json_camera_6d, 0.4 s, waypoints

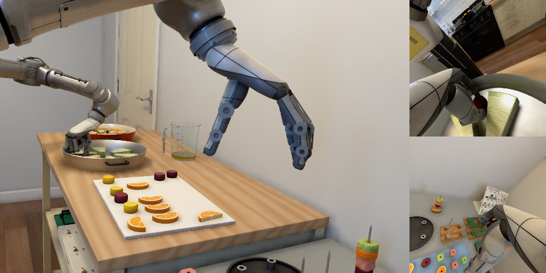R 69 20 518, -7 98 19, 96 11 -25, 104, tips 9 -10 133, 25 112 135, 7 113 135, -11 113 131. L -468 75 1365, -6 98 19, 71 -9 70, 17, tips 15 -27 134, 17 -73 135, 7 -48 67, -11 -46 61. Base. Camera 385, 7 -98 -19
{"right": {"position": [0.069, 0.020, 0.518], "rotation": [0.266, -0.166, 0.950, 0.962, 0.114, -0.249], "gripper": 0.104, "thumb": [0.009, -0.010, 0.133], "index": [0.025, 0.112, 0.135], "middle": [0.007, 0.113, 0.135], "ring": [-0.011, 0.113, 0.131]}, "left": {"position": [-0.468, 0.075, 1.365], "rotation": [-0.705, -0.180, 0.686, 0.706, -0.093, 0.702], "gripper": 0.017, "thumb": [0.015, -0.027, 0.134], "index": [0.017, -0.073, 0.135], "middle": [0.007, -0.048, 0.067], "ring": [-0.011, -0.046, 0.061]}, "base": [0.000, 0.000, 0.000]}

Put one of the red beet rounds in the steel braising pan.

{"right": {"position": [0.069, 0.021, 0.518], "rotation": [0.266, -0.166, 0.950, 0.962, 0.114, -0.249], "gripper": 0.104, "thumb": [0.009, -0.010, 0.133], "index": [0.025, 0.112, 0.135], "middle": [0.007, 0.113, 0.135], "ring": [-0.011, 0.113, 0.131]}, "left": {"position": [-0.468, 0.071, 1.365], "rotation": [-0.706, -0.179, 0.686, 0.706, -0.095, 0.702], "gripper": 0.018, "thumb": [0.015, -0.027, 0.134], "index": [0.017, -0.074, 0.135], "middle": [0.007, -0.048, 0.067], "ring": [-0.011, -0.045, 0.061]}, "base": [0.000, 0.000, 0.000]}
